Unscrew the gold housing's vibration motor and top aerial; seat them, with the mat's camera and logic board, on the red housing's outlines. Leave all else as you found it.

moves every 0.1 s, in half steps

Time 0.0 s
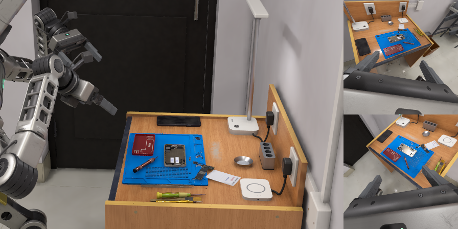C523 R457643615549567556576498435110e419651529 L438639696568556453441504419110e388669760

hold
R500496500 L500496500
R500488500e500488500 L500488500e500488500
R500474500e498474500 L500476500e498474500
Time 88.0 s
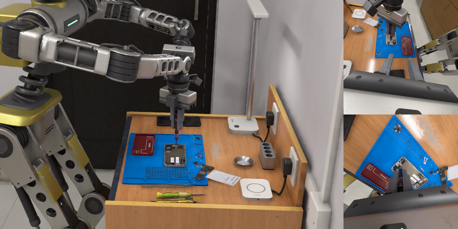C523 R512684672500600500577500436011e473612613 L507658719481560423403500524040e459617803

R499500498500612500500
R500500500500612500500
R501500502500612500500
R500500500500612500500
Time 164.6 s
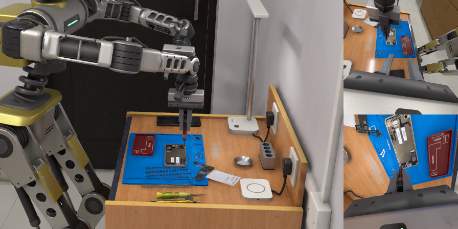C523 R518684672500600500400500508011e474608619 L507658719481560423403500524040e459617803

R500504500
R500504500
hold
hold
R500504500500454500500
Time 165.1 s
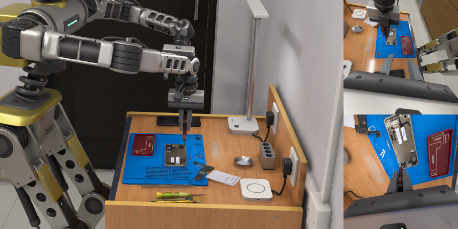C523 R518685672500600500400500505011e474609619 L507658719481560423403500524040e459617803

R500504500500408500500
R500504500500388500500
R500504500500386500500
R500504500500386500500
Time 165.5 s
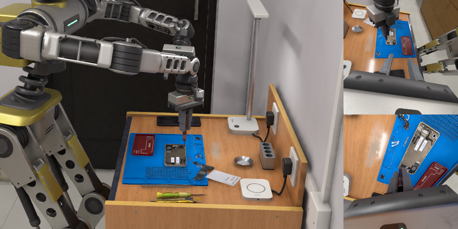C523 R518685672500600500427500431011e474609619 L507658719481560423403500524040e459617803

R500504500500386500500
R499504498500386500500
R497504499500388500500
R499504498500388500500
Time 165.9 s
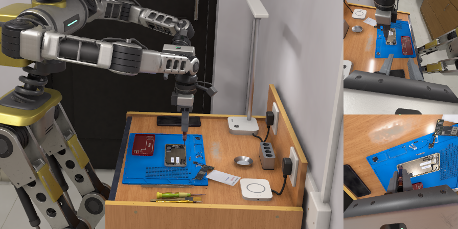C523 R518685672501600500501500400011e474609618 L507658719481560423403500524040e459617803

R499504498500386500500
R499504498500386500500
R500504500498386501500
R500504500498386501500
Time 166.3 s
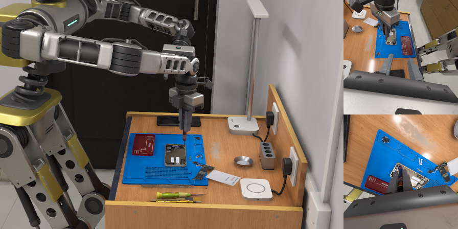C523 R518685672500600500575500434011e474610618 L507658719481560423403500524040e459617803

R500504500500386500500
R498504501500386500500
R499504498500386500500
R499504498500386500500
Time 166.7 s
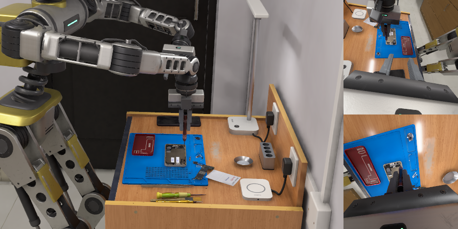C523 R518685672501600500600499500011e474610618 L507658719481560423403500524040e459617803

R499504498501388502500
R498504501498388501500
R500504500498386501500
R499504498500386500500
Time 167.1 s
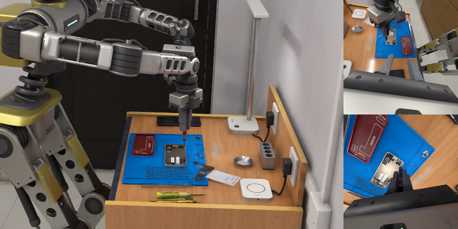C523 R518685672500600500568500574011e474610618 L507658719481560423403500524040e459617803

R499504498500386500500
R499504498500386500500
R500504500498394501500
R500504500498434501500
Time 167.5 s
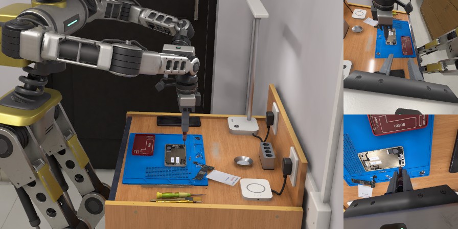C523 R518685672500600500493500600011e474610618 L507658719481560423403500524040e459617803

R499504498500474500500
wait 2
R499502498
R499500498
R499496498
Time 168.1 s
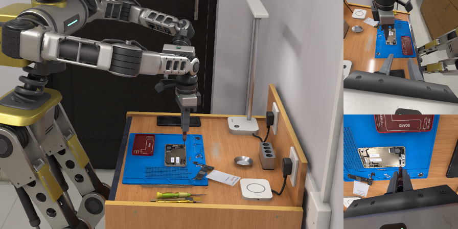C523 R518685672500600501482499598011e474610618 L507658719481560423403500524040e459617803

R500494500498508501500
R501496502500546500500
R501498502500588500500e501492502
R500500500500608500500
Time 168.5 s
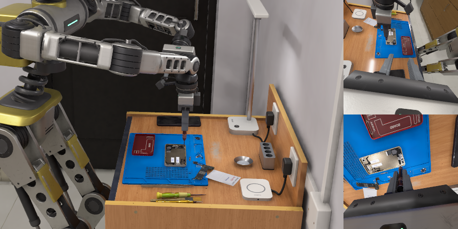C523 R518684672500600500515500599011e474609618 L507658719481560423403500524040e459617803

R500500500500610500500
R500500500500612500500
R500500500500612500500
R500500500500612500500
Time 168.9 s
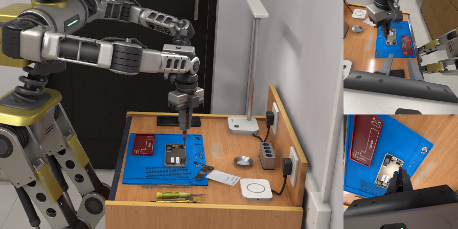C523 R518684672500600500583500556011e474609618 L507658719481560423403500524040e459617803

R500500500500612500500
R500500500500612500500
R501500502500612500500
R500500500500612500500
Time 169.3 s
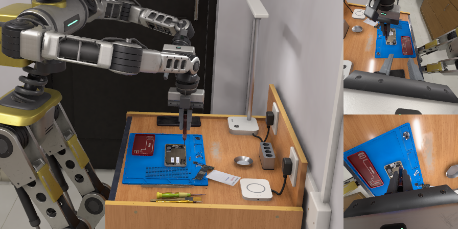C523 R518684672500600500597500477011e474609618 L507658719481560423403500524040e459617803

R500500500500612500500
R500500500500612500500e500492500
R500500500500612500500
R500498500500612500500
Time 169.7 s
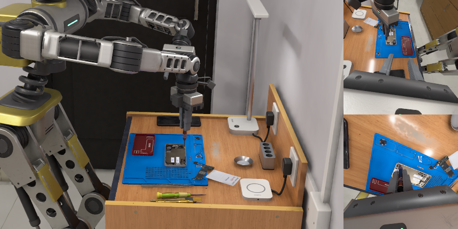C523 R518684672500600500549500413011e474608618 L507658719481560423403500524040e459617803

R499500498500612500500
R499500498500612500500
R500500500500612500500
R501500502498612501500
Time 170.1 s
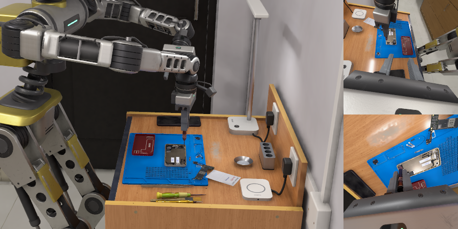C523 R518684672500600501479501402011e474608618 L507658719481560423403500524040e459617803

R501500502498612501500
R500500500500612500500
R500500500500612500500
R500500500500612500500
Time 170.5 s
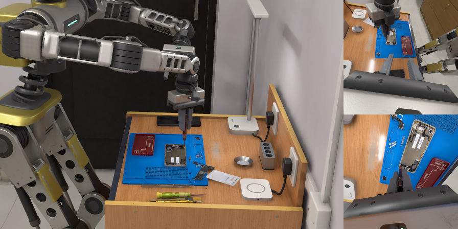C523 R518684672500600500414500449011e475608619 L507658719481560423403500524040e459617803

R500500500500606500500
R500498500500566500500
R500498500500524500500
hold
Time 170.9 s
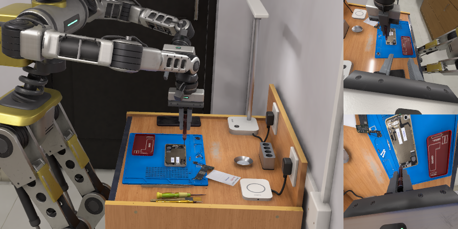C523 R518684672500600500400500508011e475607619 L507658719481560423403500524040e459617803

hold
R500500500500500500500
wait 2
R500502500
R500504500
R500504500
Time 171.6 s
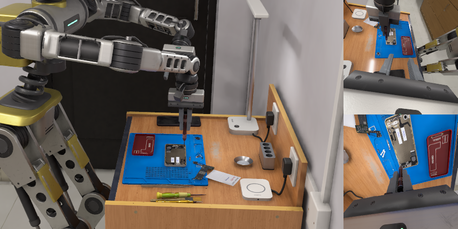C523 R518684672500600500400500508011e475608619 L507658719481560423403500524040e459617803

R500504500
R500504500
R500504500
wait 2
R500500500
R500498500
hold
R502500499
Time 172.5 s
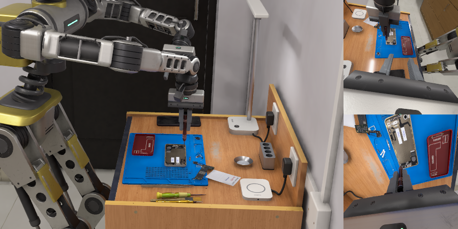C523 R518684672500600500400500508011e475608619 L507658719481560423403500524040e459617803

R502504499
R500504500
hold
hold
R498504501500454500500
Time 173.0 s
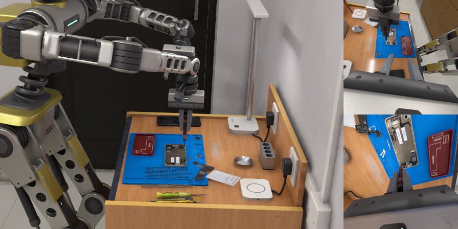C523 R518685672500600500400500504011e475608619 L507658719481560423403500524040e459617803

R498504501500408500500
R498504501500390500500
R500504500501388502500
R500504500501386502500
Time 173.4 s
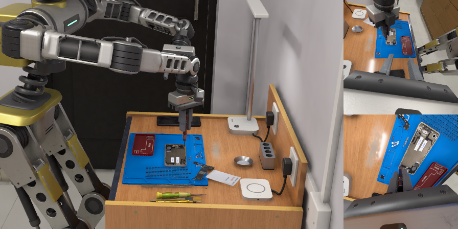C523 R518685672500600500420500439011e474609619 L507658719481560423403500524040e459617803

R500504500500386500500
R500504500500386500500
R500504500500386500500
R499504498502386499500
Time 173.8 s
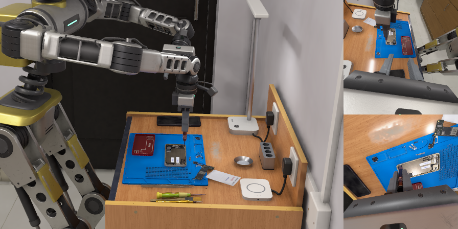C523 R518685672500600500502500400011e474609619 L507658719481560423403500524040e459617803

R499504498502388499500
R500504500500388500500
R500504500500386500500
R500504500500386500500
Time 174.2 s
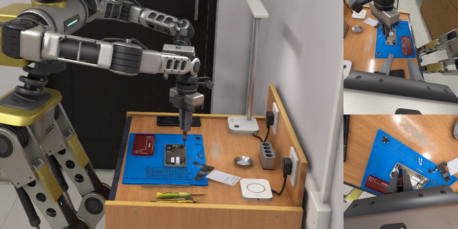C523 R518685672500600500575500434011e474609619 L507658719481560423403500524040e459617803

R500504500500386500500
R500504500500386500500
R500504500500386500500
R499504498502388499500
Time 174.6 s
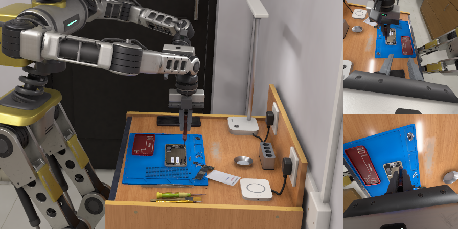C523 R518685672500600500599500510011e474610619 L507658719481560423403500524040e459617803

R499504498502388499500
R500504500500386500500
R500504500500386500500
R500504500500386500500
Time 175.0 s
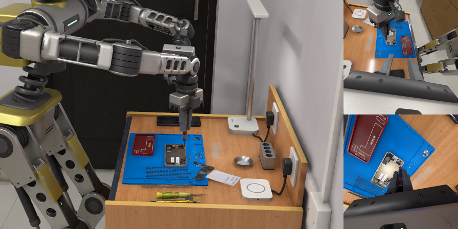C523 R518685672500600500560500580011e474610618 L507658719481560423403500524040e459617803

R500504500500386500500
R500504500500386500500
R500504500500394500500
R498504501500434500500
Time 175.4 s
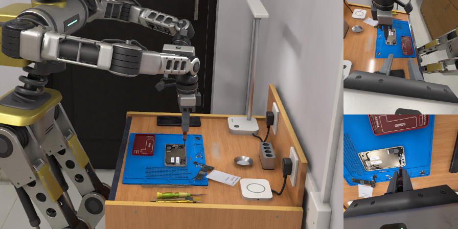C523 R518685672500600500493500600011e474610618 L507658719481560423403500524040e459617803

R498504501500474500500
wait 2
R500502500
R500500500
R500496500
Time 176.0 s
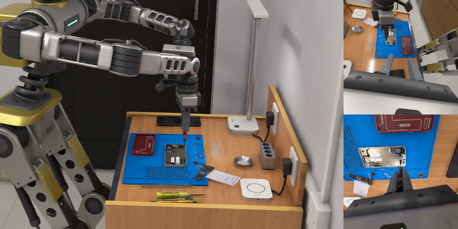C523 R518685672500600500482500598011e474610618 L507658719481560423403500524040e459617803

R498494501500508500500
R500496500500546500500e499490498
R500498500500588500500
R500500500500608500500
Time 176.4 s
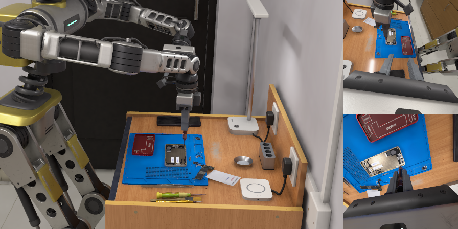C523 R518684672500600500525500597011e474609618 L507658719481560423403500524040e459617803

R500500500500612500500
R500500500500612500500
R500500500500612500500
R500500500500612500500
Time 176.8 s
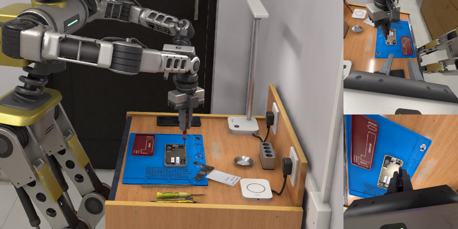C523 R518684672500600500588500547011e474609618 L507658719481560423403500524040e459617803

R500500500500612500500
R500500500500612500500
R500500500500612500500
R500500500500612500500
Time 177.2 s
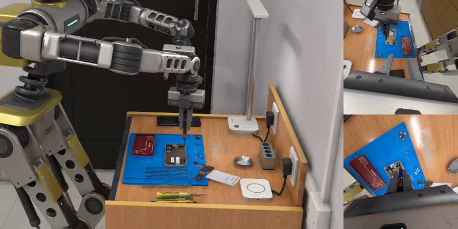C523 R518684672500600500597500477011e474609618 L507658719481560423403500524040e459617803

R500500500500612500500e500492500
R500500500500612500500
R500500500500612500500
R500500500499612498500
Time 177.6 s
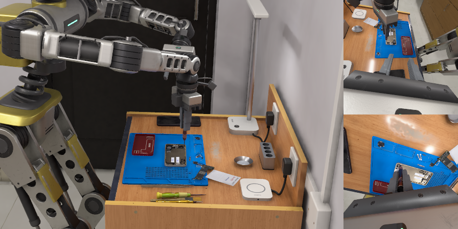C523 R518684672500600500539500408011e474608619 L507658719481560423403500524040e459617803

R500500500499612498500
R500500500500612500500
R500500500500612500500
R500500500500612500500
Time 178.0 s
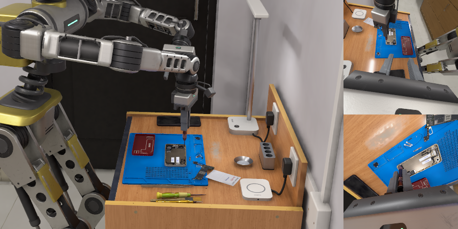C523 R518684672500600500469500405011e474608618 L507658719481560423403500524040e459617803

R500500500500612500500
R500500500500612500500
R500498500500612500500
R500498500500612500500
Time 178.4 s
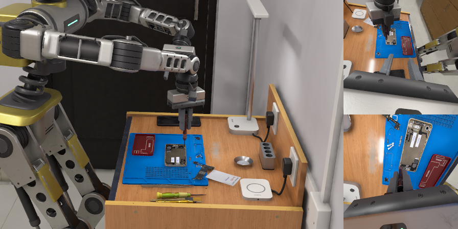C523 R518684672500600500405500468011e475607619 L507658719481560423403500524040e459617803

R500500500500604500500e501494502
R500500500500566500500
R498500501500526500500
hold
